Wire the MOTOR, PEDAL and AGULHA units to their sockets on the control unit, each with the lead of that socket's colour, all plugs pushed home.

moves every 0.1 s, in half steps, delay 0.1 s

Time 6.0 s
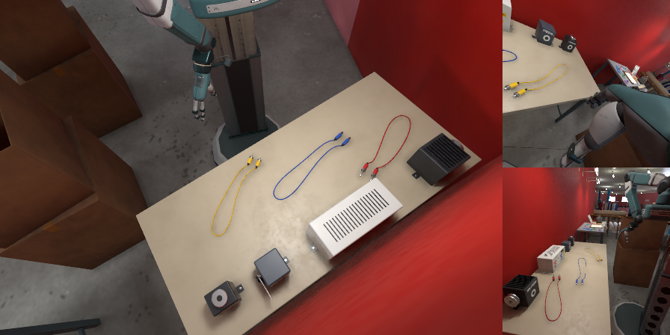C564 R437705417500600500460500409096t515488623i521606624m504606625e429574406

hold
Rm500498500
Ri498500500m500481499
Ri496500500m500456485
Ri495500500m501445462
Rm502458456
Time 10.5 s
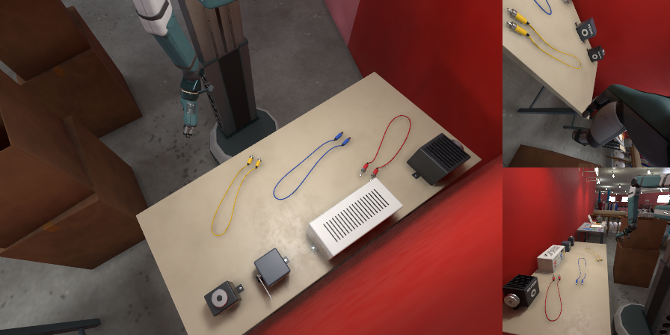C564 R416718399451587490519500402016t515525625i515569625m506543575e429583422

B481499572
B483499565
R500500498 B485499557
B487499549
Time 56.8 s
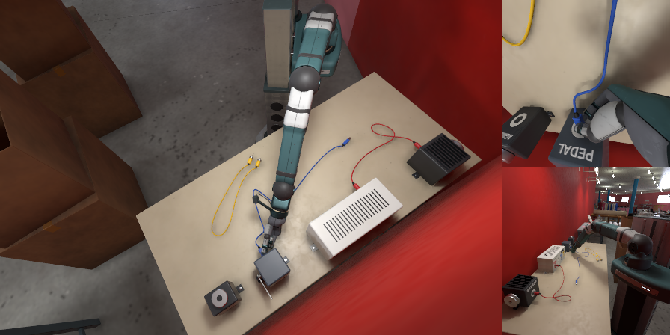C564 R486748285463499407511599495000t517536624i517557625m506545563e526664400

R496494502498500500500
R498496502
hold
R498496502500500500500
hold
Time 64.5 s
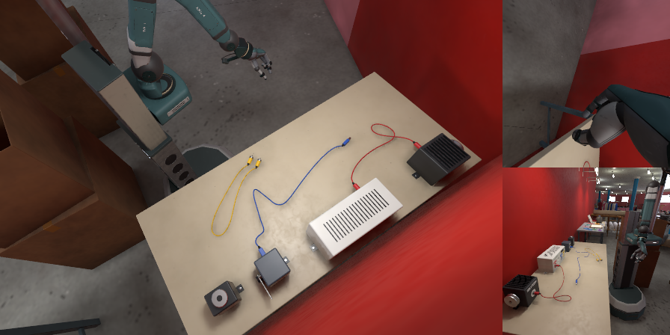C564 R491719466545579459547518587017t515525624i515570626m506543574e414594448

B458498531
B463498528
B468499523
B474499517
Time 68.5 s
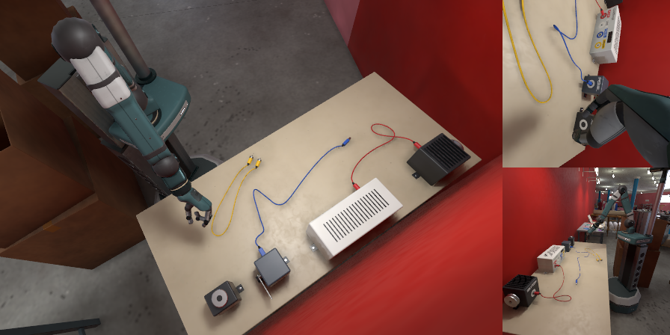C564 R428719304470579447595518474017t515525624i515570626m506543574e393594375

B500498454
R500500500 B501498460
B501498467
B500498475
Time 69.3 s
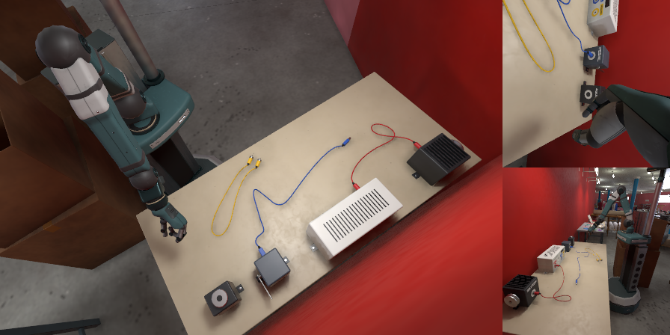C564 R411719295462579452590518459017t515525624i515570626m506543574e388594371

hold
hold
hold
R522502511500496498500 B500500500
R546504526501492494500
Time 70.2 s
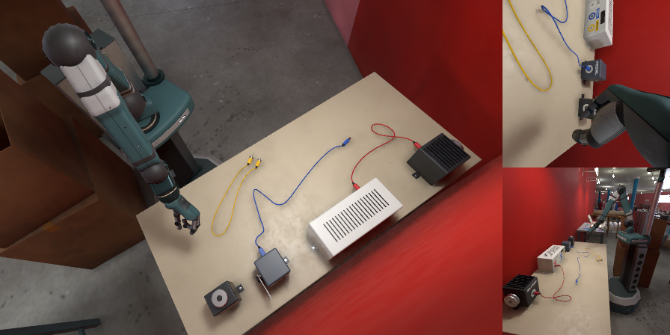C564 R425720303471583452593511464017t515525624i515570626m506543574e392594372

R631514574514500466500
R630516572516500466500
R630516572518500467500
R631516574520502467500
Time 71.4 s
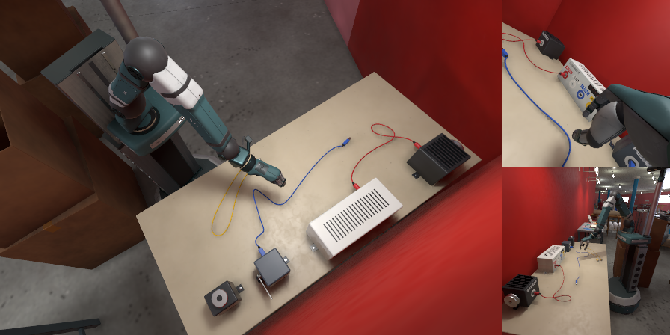C564 R507731348532595496581471449017t515525624i515570626m506543574e431613377

R626522572535508475500
R626524570535508475500
R624524571537508477500
R624526571538508479500
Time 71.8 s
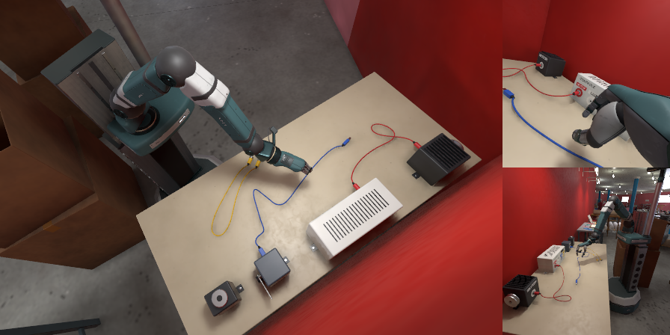C564 R533736363547586517573472437017t515525624i515570626m506543574e444626382

R624528571536508481500
R622530569536506481500
R616532568532504484500
R605534563526502487500
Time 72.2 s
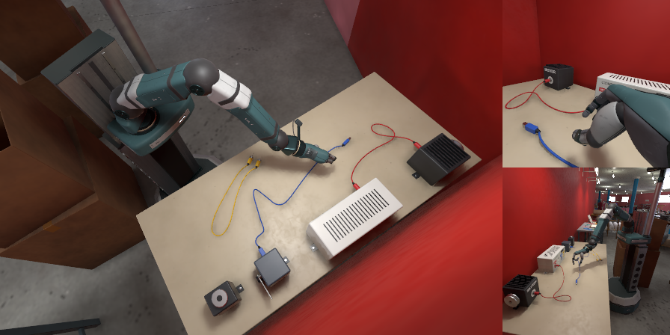C564 R559741378558573535567482428017t515525624i515570626m506543574e455644388

R577530549517500492500
R548526532
R522514515502498498500
R506506503
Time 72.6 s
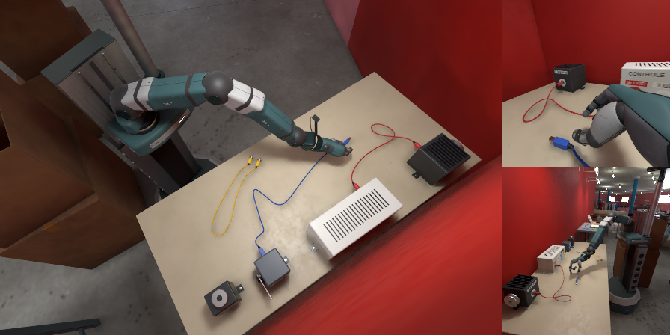C564 R573747388561567543566486426017t515525624i515570626m506543574e459656392

hold
hold
hold
hold
R500500500
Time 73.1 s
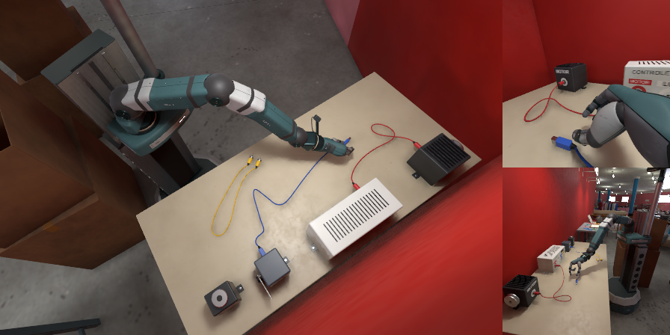C564 R574747388561566543566486426017t515525624i515570626m506543574e459657392

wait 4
R502510514500498500500i500499500
R504520530500496500500t501501500i500498500
R507530539500494502500t500505499i500494499m500500499
R511534539500494500500t500501500i500499500m500501500
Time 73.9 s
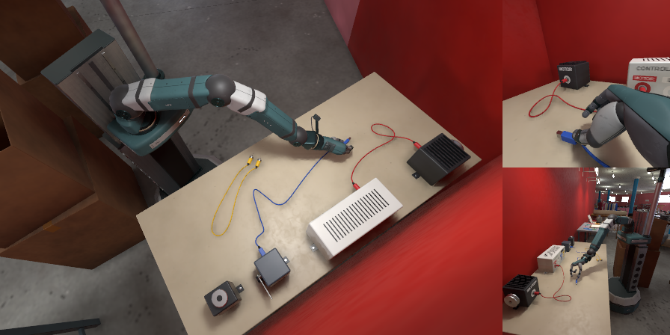C564 R574750392560566544568486428016t515525624i515569626m506543574e460659393

R510534527500496500500i499500500
R508528513500498500500i500501500m500500501
R505514505
hold
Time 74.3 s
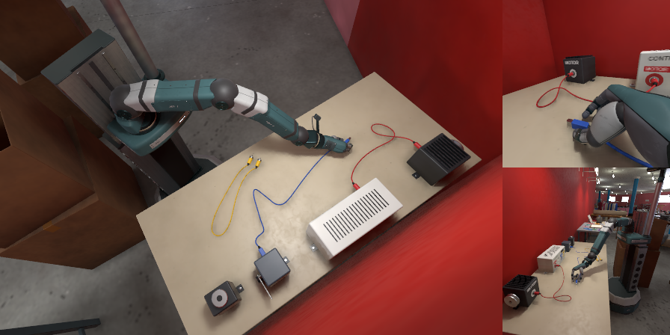C564 R576756397559567546570486430013t516527624i515567625m506543574e461666396

hold
Rt499504500i500496500
hold
Rt499504500i500496500
Rt499504500i500495500
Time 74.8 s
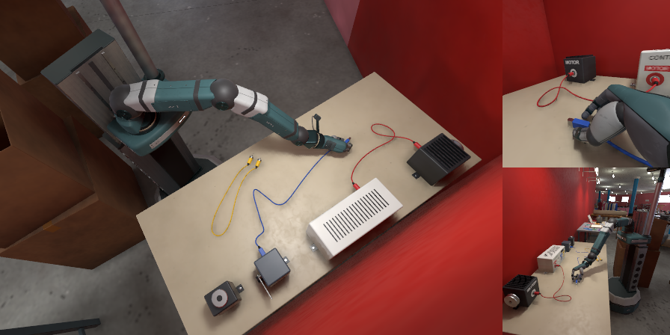C564 R576757397559567546570486430009t516530624i516564625m506543574e461667396

Ri500495500
Rt499504500i500495500
Rt499504500i501495500
Rt499502500i500498500
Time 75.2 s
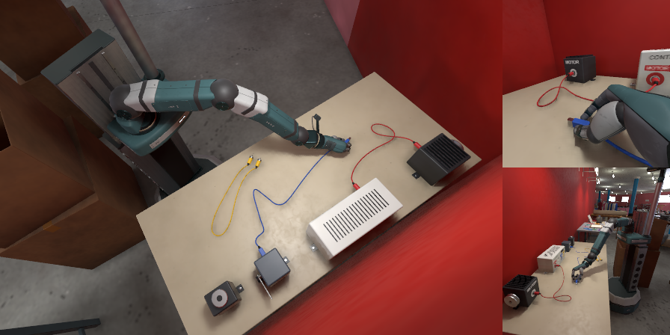C564 R576757397559567546570486430003t516533624i516559626m506543574e461667396

Rt499503499i501496499m500500499
Rt499508497i501492497m500500497
Rt499506498i501494498
Rm500500497
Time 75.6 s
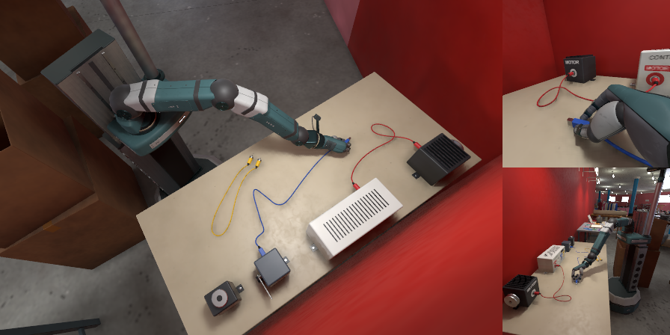C564 R576757397559567546570486430002t516534624i516558625m506543573e461667396

Rm500500497
Rm500500497
Rm500500497
R500498498
R495480491m500500497
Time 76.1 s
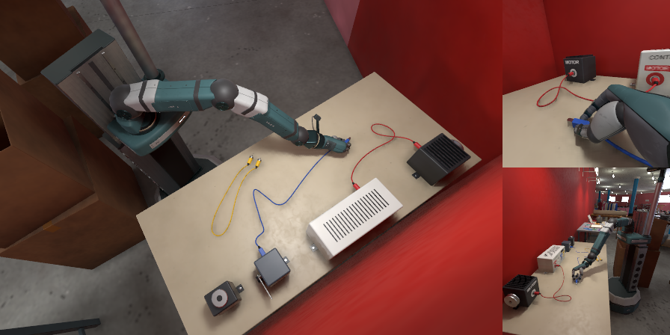C564 R576757397559567546570486430002t516534624i516558625m506544568e461667396

R485460478502504500500
R470452453518516500500
R457456433534528502500
R454470427546536500500t502507498i501493498m500501500
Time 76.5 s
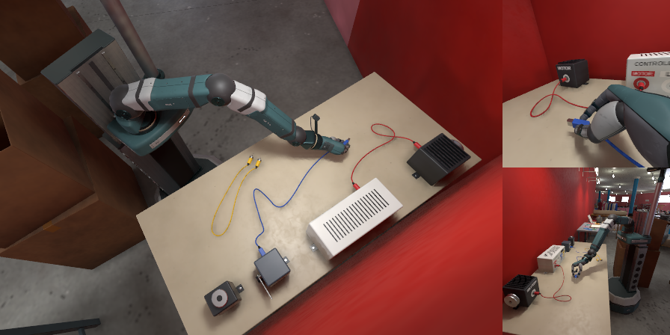C564 R571748388564561547562496421002t515534624i516558625m506544566e459655392

R455482431554540499500t502508498i501492498m500501499
R458490437556542499500t502510497i501491497m500501498
R460494439556542499500t501511497i501490497
R462498440556542497500t502512497i502489496m500500498
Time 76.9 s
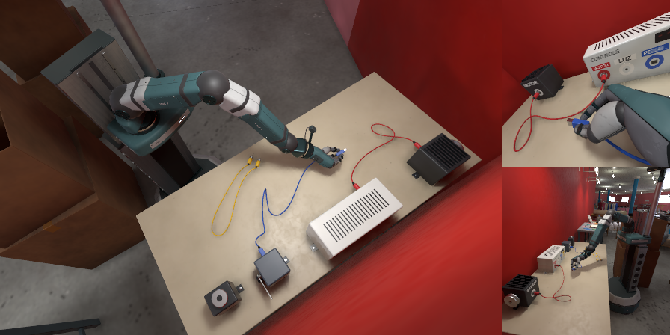C564 R563744377576544547540525412002t516534624i516557626m506545565e457649388

R464498442556542495500t502512496i502488496
R464500442554542495500
R465502444554542495500
R465502444554544493500
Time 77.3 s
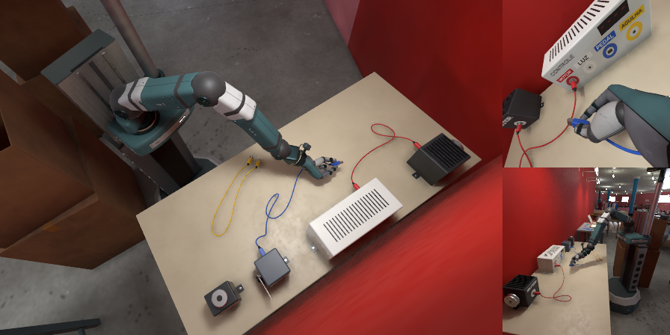C564 R556744363592522533513562423001t516535624i516557626m506545563e454644382

R465504444554544493500
R467504444554544493500
R467504444553546491500
R468504442551546491500
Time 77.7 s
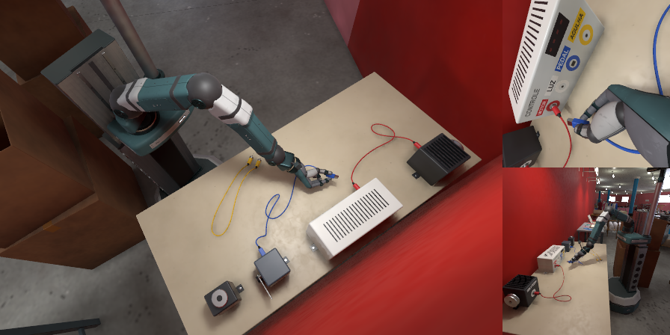C564 R550744352599510511497584447001t516535624i516557626m506545563e452642379

R468508438549546492500
R471510433547546490500
R473514431541544491500
R482516438528530494500
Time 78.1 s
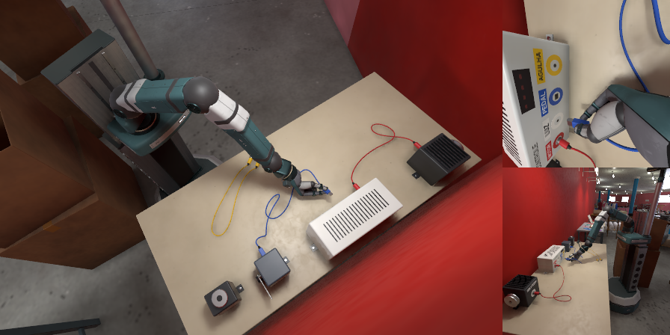C564 R543746336597504477492598485001t516535624i516557626m506545563e450642373

R492518451512518498500
R498510470t501510497i501490496
Rt501506499i501494498
Rt501505499i501495498m500500501
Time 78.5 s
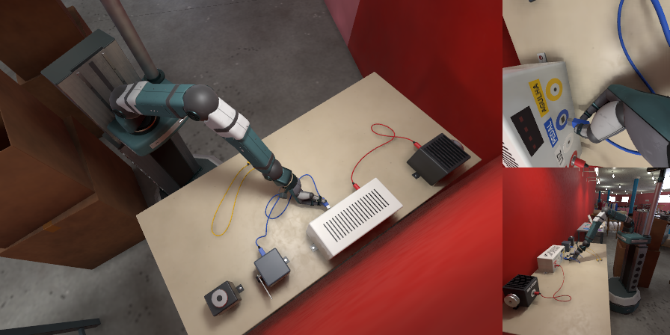C564 R542748329595505470492599491002t516534624i516557625m506545563e450644370

R500500500
Rm500500502
hold
hold
hold
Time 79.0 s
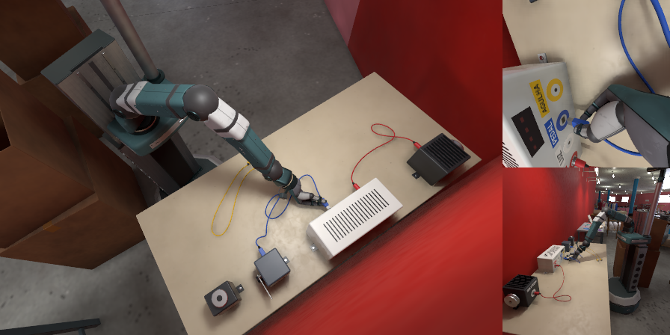C564 R542748329595505470492599491002t517534625i516558625m506545565e450644370

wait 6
R505502491499502496500
R510502485499502494500
R512502482499502496500
R510500487
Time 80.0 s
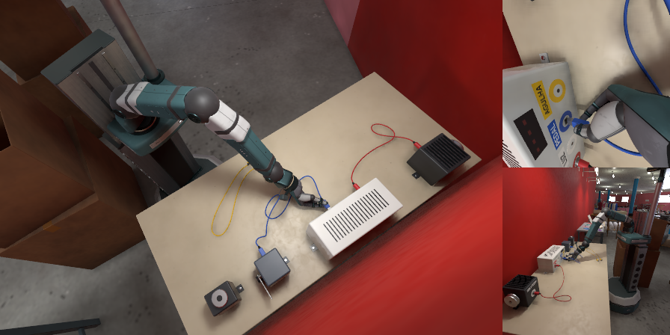C564 R544748326595503468494599490002t517534624i516558625m506545565e450646369

hold
R501500496t502507498
Rt502508498i501493498
Rt502509498i501492498m500500499
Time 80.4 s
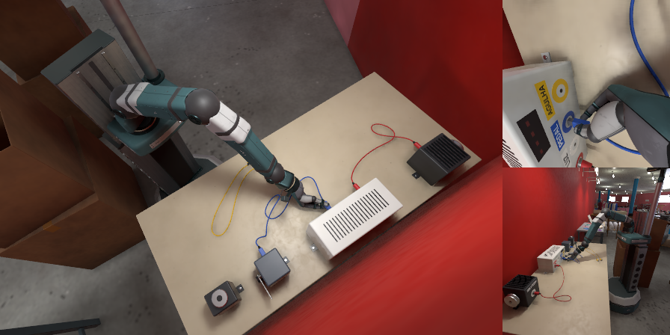C564 R544749326595503468494599490002t516534624i516558625m506545565e450647369

Rt502510497i502490497
R502498498500500498500t502511496i502488496m500500498
R501498496498500496500
R501500496497500494500
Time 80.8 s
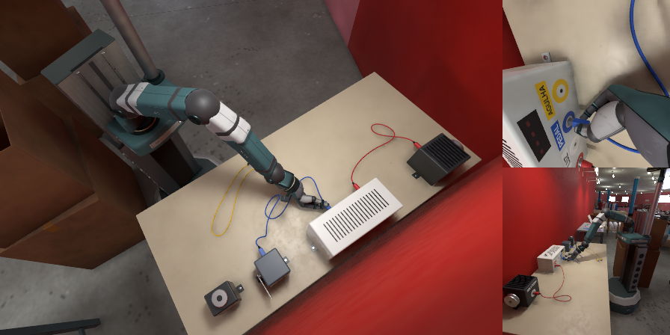C564 R544748326595501468495599490001t516535624i516558626m507545563e451647369

R501500494497500492500t502511497
R501498494497500492500
R501498494497500492500
R503498494497500492500
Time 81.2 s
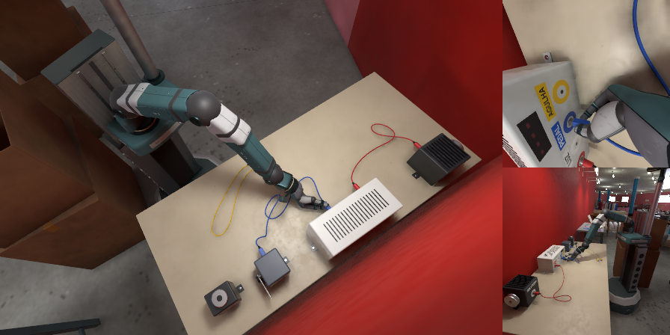C564 R544748325595497468499599488001t516535624i516558626m507545563e451648369

hold
hold
R507496489500502498500t502515495i502485495
R512494480t503524490i504476489m500500501
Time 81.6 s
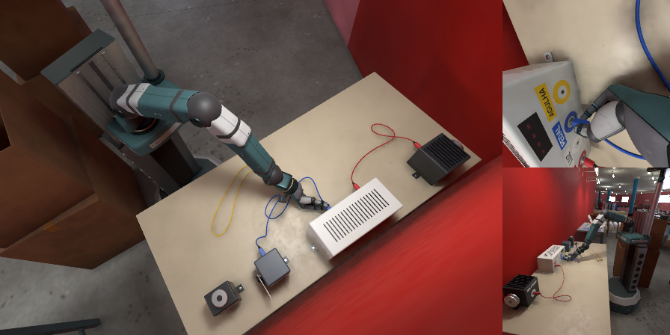C564 R544748325595494468502599487001t517535624i516558625m507545563e451650368

R515494476t505530487i506471486
R517494476500502498500t505530486i506471485m500501500
R513494478m500500499
Rt503530486i506471485
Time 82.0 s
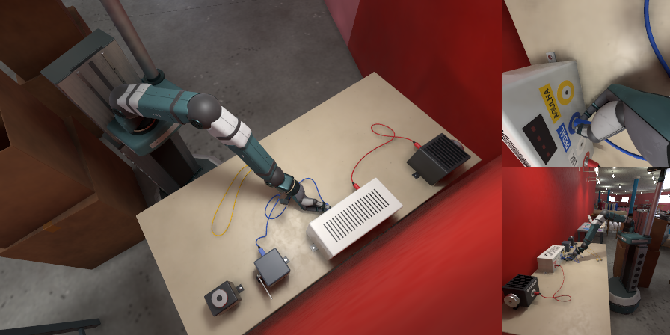C564 R545748323594494467502599487000t515536624i516557625m507545563e451651368

R512494484
hold
R510494485
R509494491
R503494496
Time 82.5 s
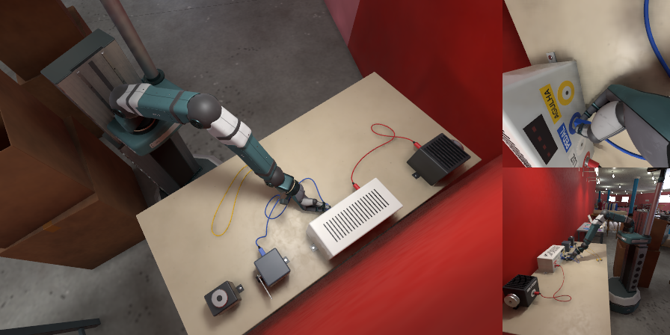C564 R545748323594494467502599487000t515536624i516557625m507545563e451651368

R500494500
R498494502
R498494502498500500500
hold
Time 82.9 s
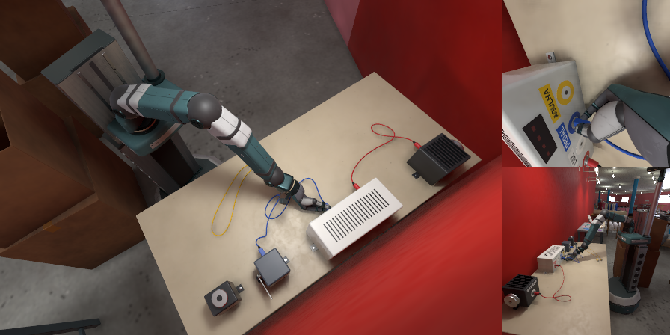C564 R545748323594494467502599487000t516536624i516557625m507545563e451650368

R498496502
R498496502500500498500
hold
Rt501522491i504477489
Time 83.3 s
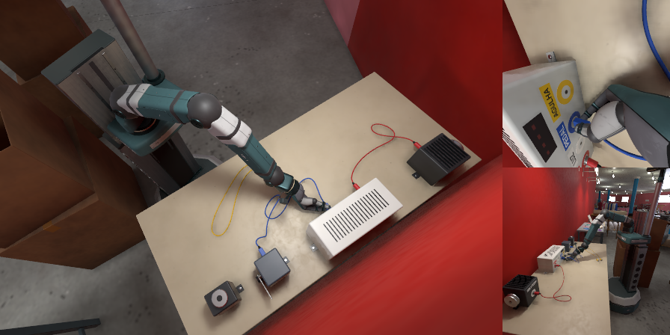C564 R545748323594494467502599487000t516536624i516557625m507545563e451650368

R498496500t500508498i501492498
R500496498t500499500i500501500
Rt499497500i499503500
R496498499t500500499i500499499
R481498509t500498500i500500499
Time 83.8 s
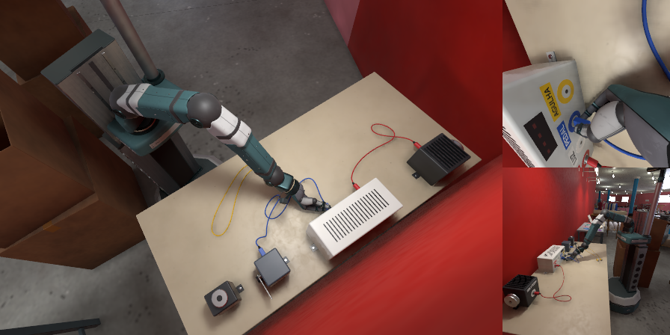C564 R545748323594494467502599487003t517535624i516561626m507545563e451650368

R464498517t500494500i499504499m500500501
R456496522t499490500i499509499m500499505
R460496519t499492500i499509499m500499504
R477500513i500505500m500499507
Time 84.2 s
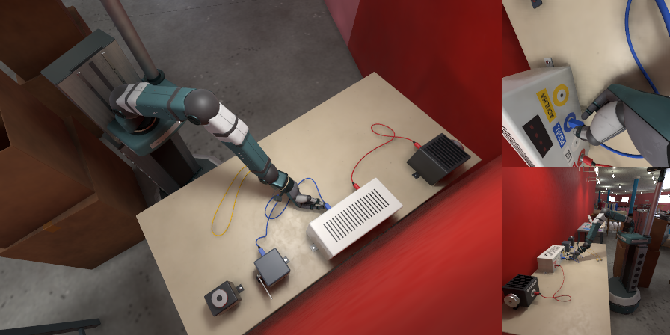C564 R539747326594493467502599487010t516529624i515565625m507544564e450646369

R493500505i500501501m500499506
Ri500499501m500500506
Rm500500502
R498498500m500501502
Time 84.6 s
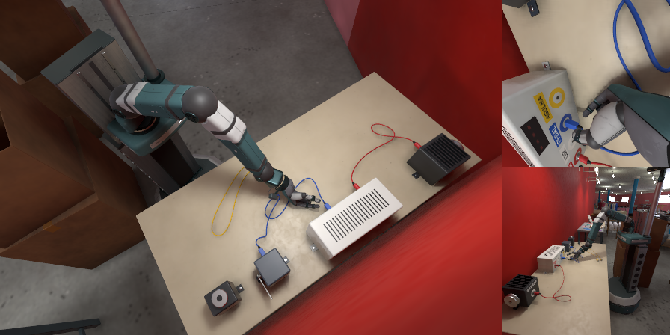C564 R536747328594493467502599487017t516525624i515570626m507543573e449644369

R492478503498498502500t500500501
R485456508495496505500
R470446518479484513500
R455448528465472523500
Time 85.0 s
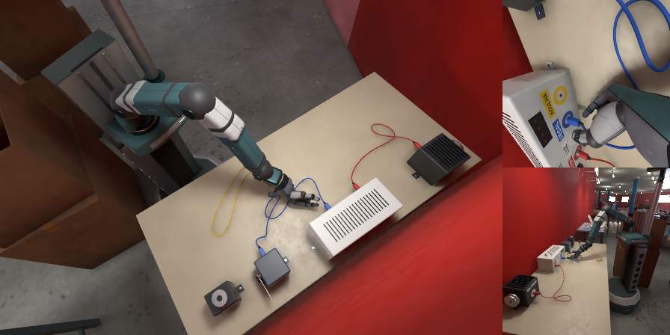C564 R534741329595495470500599484017t515525625i515570626m507544574e446636370

R448458533455464528500
R448470533451462530500
R450480531451460530500
R451486530451458530500
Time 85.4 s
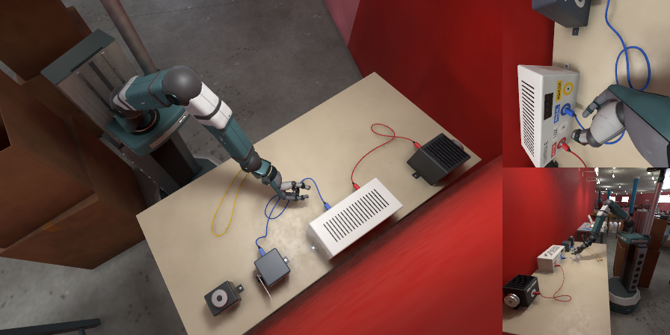C564 R523734337599509495489587452017t515525625i515570626m507544574e440624372

R453488530453458530500
R456490532456458532500
R458492532456456532500
R458494534455454530500
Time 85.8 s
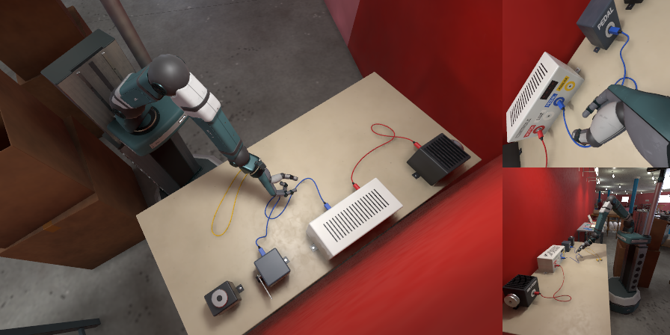C564 R513732344593533517492563423017t515525625i515570626m507544574e434617374

R460498533455454530500
R460498533457452530500
R460500535459452529500
R460502537459450529500
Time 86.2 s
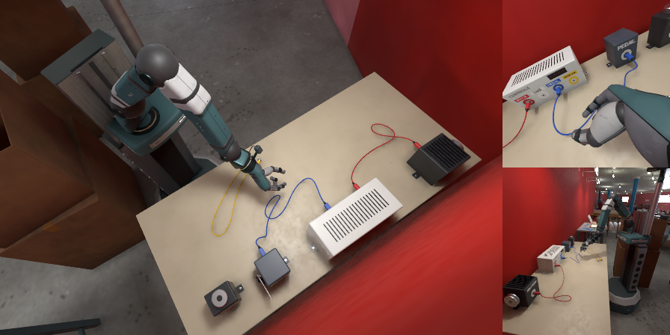C564 R504733351574559531510536407017t515525625i515570626m507544574e429611376

R462504537459448527500
R462506537461448527500
R463508539463448527500
R463512539463446527500
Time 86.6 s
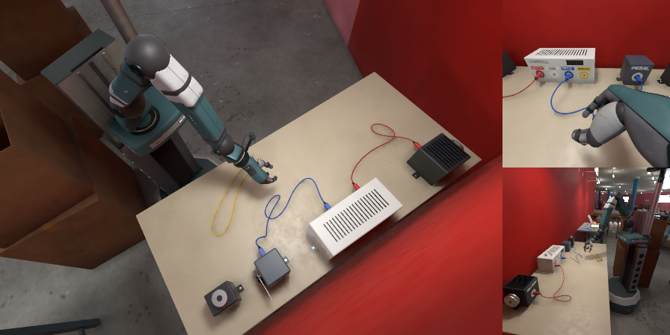C564 R494735358548581533540514409017t515525625i515570626m507544574e426607379

R463514541465446525500
R463518543465446523500
R463524545466446520500
R465530543470450520500
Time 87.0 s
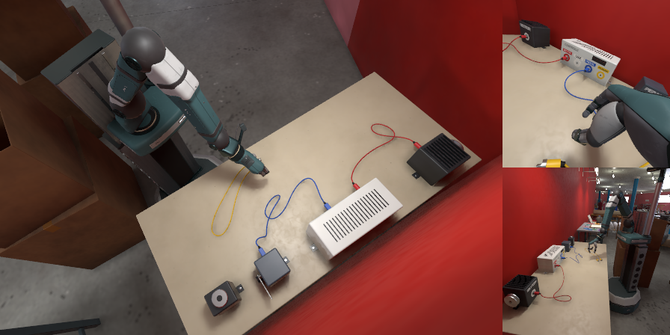C564 R485739366522595523571501429017t515525625i515570626m507544574e425606382

R473536538482464514500
R483534528491480507500
R492524517
hold
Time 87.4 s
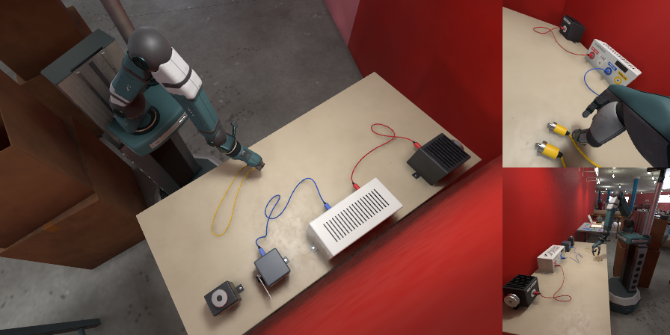C564 R479746372509599515585500447017t515525625i515570626m507544574e429609383

R498502502500500500500
hold
R500500500
hold
